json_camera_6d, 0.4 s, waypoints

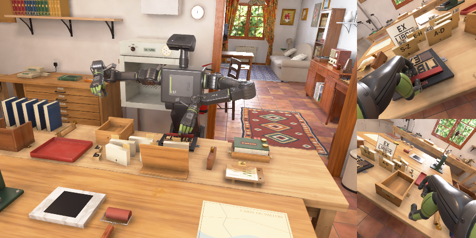R -436 -123 1542, 25 95 17, -6 18 -98, 30, tips 16 16 107, 16 78 108, 6 43 75, -10 40 66, -21 39 59. L 9 92 1473, -32 92 24, 16 -20 97, 5, tips 17 -32 107, 19 -59 109, 6 -45 63, -10 -43 56, -22 -42 51. Base. Camera 643, 3 -93 -36
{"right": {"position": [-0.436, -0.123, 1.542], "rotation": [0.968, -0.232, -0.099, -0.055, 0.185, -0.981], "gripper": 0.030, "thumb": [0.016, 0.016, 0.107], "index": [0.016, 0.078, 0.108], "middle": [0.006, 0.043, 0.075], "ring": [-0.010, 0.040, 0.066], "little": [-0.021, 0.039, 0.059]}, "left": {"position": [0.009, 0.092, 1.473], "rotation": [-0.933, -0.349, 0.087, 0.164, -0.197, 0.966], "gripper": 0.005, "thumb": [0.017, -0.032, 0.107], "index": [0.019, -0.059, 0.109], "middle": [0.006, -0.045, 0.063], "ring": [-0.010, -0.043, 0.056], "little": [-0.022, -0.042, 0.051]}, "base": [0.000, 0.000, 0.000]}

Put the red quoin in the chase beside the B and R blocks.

{"right": {"position": [-0.436, -0.123, 1.542], "rotation": [0.968, -0.232, -0.097, -0.055, 0.184, -0.981], "gripper": 0.030, "thumb": [0.016, 0.016, 0.107], "index": [0.016, 0.078, 0.108], "middle": [0.006, 0.043, 0.075], "ring": [-0.010, 0.040, 0.066], "little": [-0.021, 0.039, 0.059]}, "left": {"position": [0.009, 0.098, 1.475], "rotation": [-0.904, -0.416, 0.095, 0.154, -0.109, 0.982], "gripper": 0.000, "thumb": [0.017, -0.037, 0.104], "index": [0.020, -0.050, 0.104], "middle": [0.006, -0.045, 0.063], "ring": [-0.011, -0.042, 0.056], "little": [-0.022, -0.042, 0.051]}, "base": [0.000, 0.001, 0.000]}
